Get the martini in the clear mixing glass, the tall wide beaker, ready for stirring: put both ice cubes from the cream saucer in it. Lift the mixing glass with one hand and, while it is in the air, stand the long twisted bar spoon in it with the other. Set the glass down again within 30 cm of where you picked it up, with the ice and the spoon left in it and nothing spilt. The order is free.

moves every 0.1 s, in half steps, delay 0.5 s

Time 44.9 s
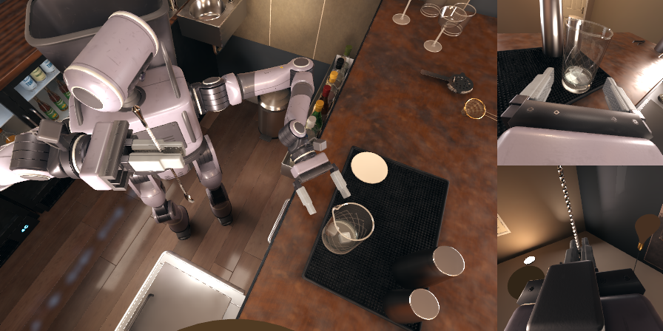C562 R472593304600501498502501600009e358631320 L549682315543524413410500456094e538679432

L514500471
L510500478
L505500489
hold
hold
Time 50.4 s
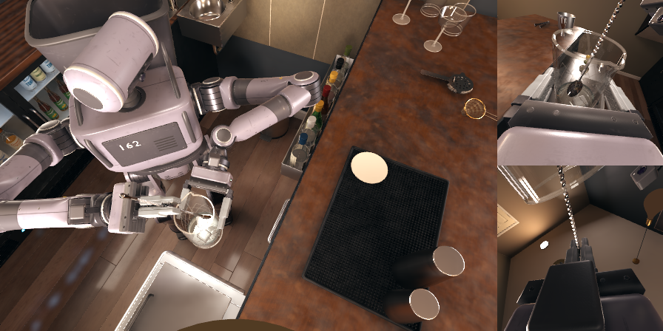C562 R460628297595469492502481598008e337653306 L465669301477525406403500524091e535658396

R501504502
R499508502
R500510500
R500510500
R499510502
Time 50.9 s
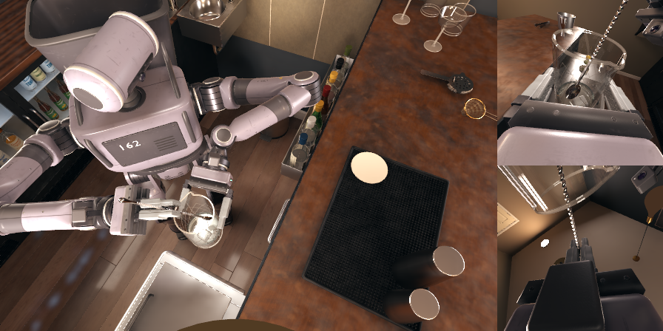C562 R460629297594468492502481598008e337654305 L465668302477524406403500524091e535658396

R499510502
R500510500
R500510500
R499510502
R498510501
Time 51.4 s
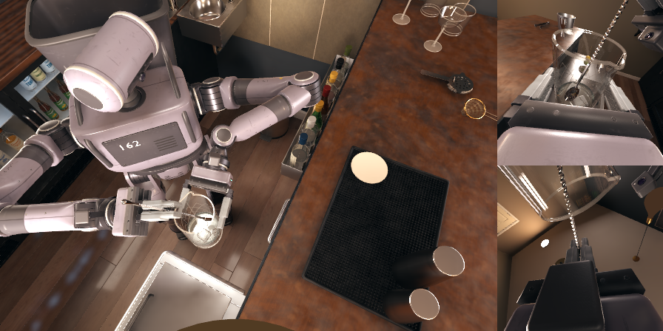C562 R460632297594468492502481598008e337656305 L465668302477524406403500524091e535658397

R498510499
R500510500
R499510502
R499510502
R500510500
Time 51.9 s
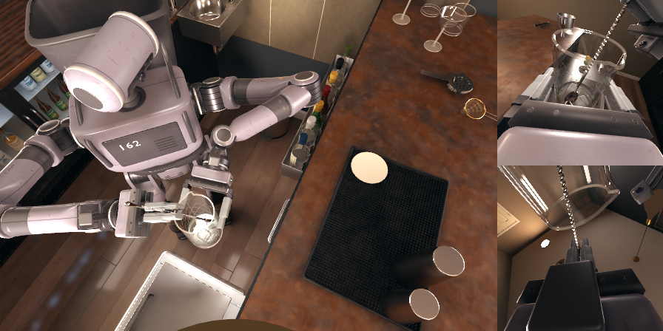C562 R460635297594468492502480598008e337658304 L465668302477524406403500524091e535658397

R500510500
R499510502
R499510502501500502500
R500498500500500500500
hold
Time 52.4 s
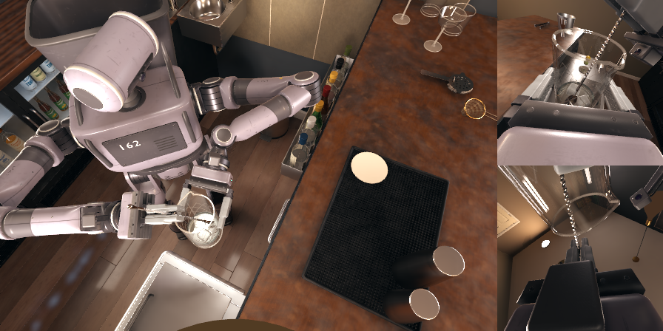C562 R460638297594468492502481598008e337660304 L465668302477524406403500524091e535658397

hold
hold
L499498502
hold
R499500502499500502532
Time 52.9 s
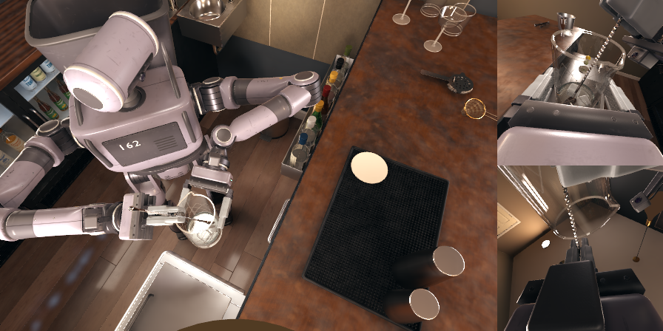C562 R460638297594468492502480598008e337660303 L465668302477524406403500524091e535658397

hold
hold
hold
hold
hold
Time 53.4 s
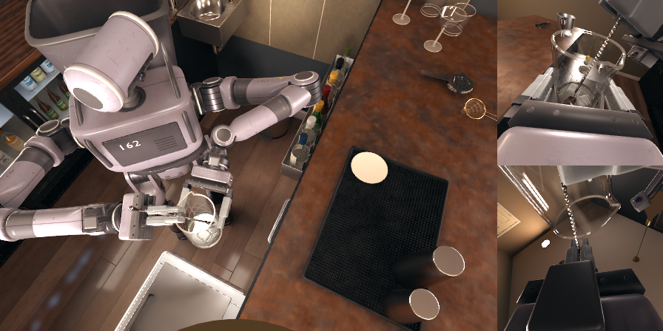C562 R460638297595469492502481598008e337660304 L465668302477524406403500524091e535658397

hold
hold
R493502502
R472508503
R448516503
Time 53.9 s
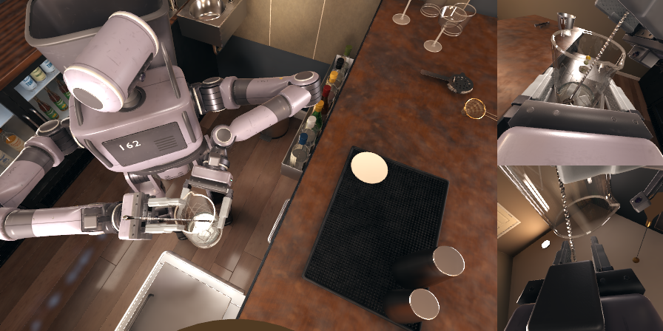C562 R460638297595469492502481598040e337660304 L465669302477524406403500524091e535658397

R428522506
R422524506502498501500 L506496502
R436518506 L529498499498494499500
R459514506 L556498498498486501500
R482506504 L581498498499480502500
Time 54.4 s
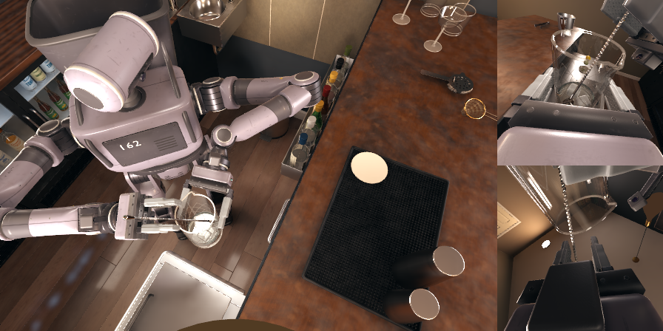C562 R452641297595469492502481598040e331662304 L465668302476524406403500524091e535658397

L596498498500478500500e513518547
L600500497498478499500e510518548
L600498497498478499500
L602498498498478499500
L599498499498478501500
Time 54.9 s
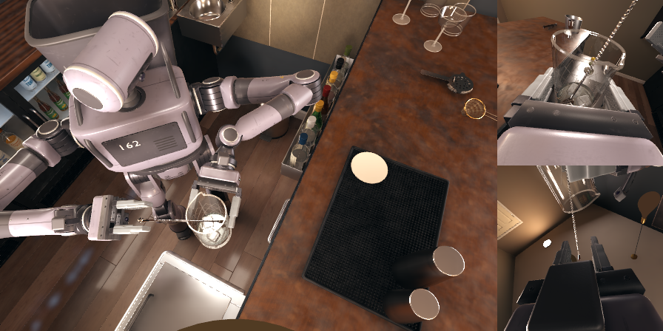C562 R440645298595469492502480598040e317670307 L477669301485524404401500515091e538662402

L601498500498476501500
L598498499498478499500
R498500501 L598498499500478500500e501506521
L599498501500478500500e500504516
L599496501498478499500e500506515
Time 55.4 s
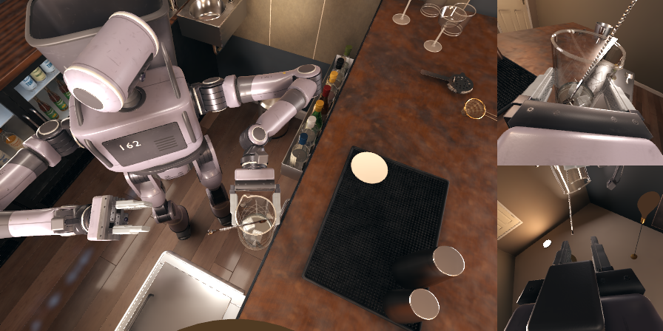C562 R440645298595469492501480598040e317670307 L505670301506524403400500494091e540668414

L597500501498478499500
L595498500498478499500
L591502501498478499500
L574516503498482499500
L551530501498488499500
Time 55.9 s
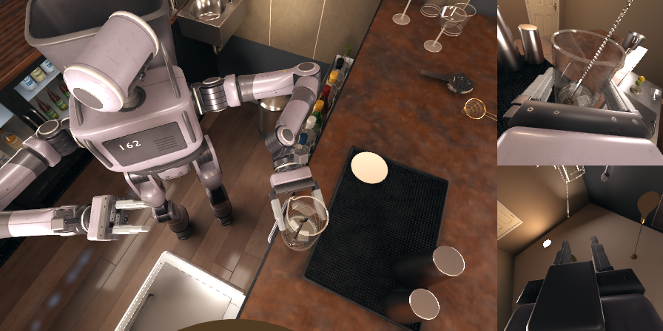C562 R440645299595469492501480598040e317670307 L533670300526524407404500473091e540670419

L525538500
L504538501500498500500
L497530503
L498518501
hold
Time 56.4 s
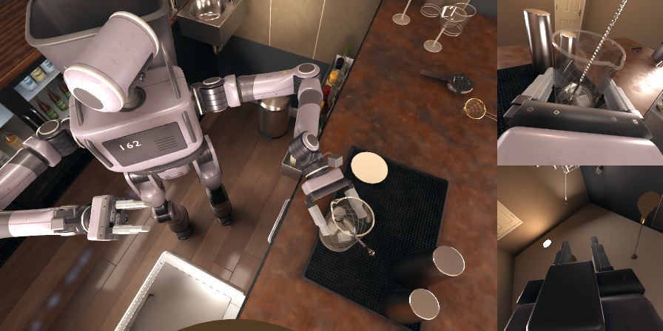C562 R440645298595469492501480598040e317670307 L556676300543523413410500456091e540672419

L498502499
hold
hold
L500498500
hold
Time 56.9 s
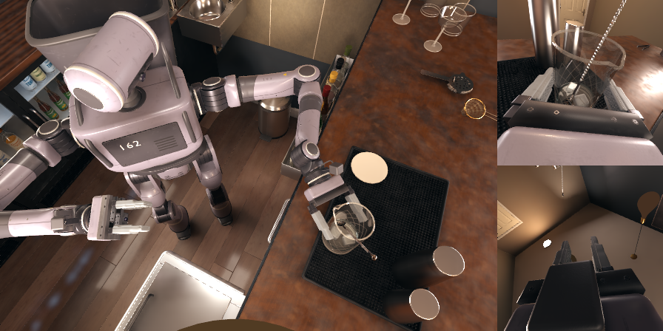C562 R440645299595469492501480598040e317670307 L556682300543523413410501455091e540674419

hold
L500498500498500499500
hold
hold
hold
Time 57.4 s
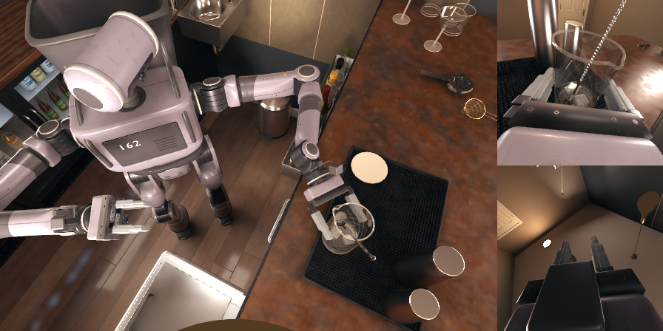C562 R440645299595469492501480598040e317670307 L556682300543524413410501455091e540674419

R500500500
L500500500500500500510
hold
hold
hold
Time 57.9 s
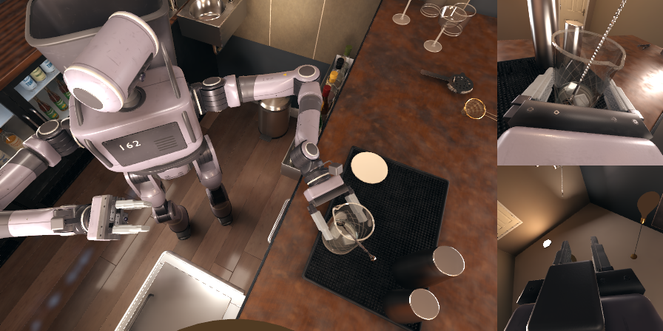C562 R440645299595469492501480598040e317670307 L556682300543524413410501455091e540674419

hold
L495500511499500502500
L487502526
L483504535499500502500
L482504537
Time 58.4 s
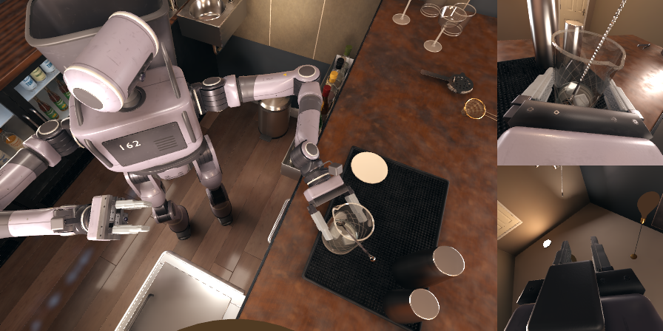C562 R440645298595469492501480598040e317670307 L556682300544524413410501456091e540674419

L478502544
L473500555
L469492562
L470484558
L478480546
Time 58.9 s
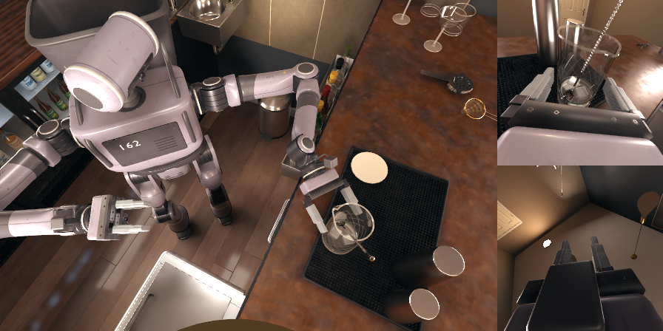C562 R440645299595469492501480598040e317670307 L552682307543524413410500455094e540676425

L486482531
L492488516
hold
hold
hold
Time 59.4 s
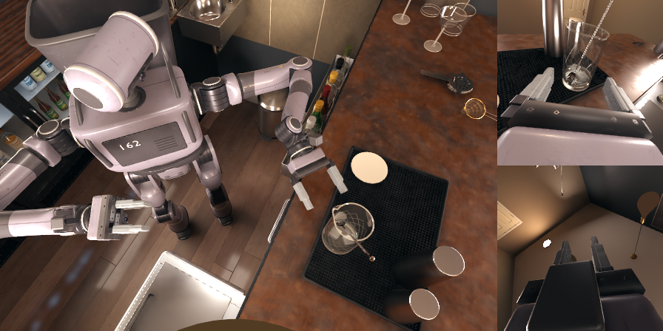C562 R440645299595469492501480598040e317670307 L544679323543524413410500455094e537681438

hold
hold
hold
hold
hold
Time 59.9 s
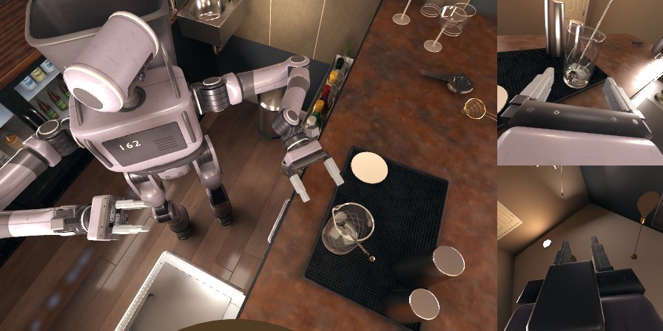C562 R440645299595469492501480598040e317670307 L544678324543524413411500455094e536682440

hold
hold
hold
hold
hold
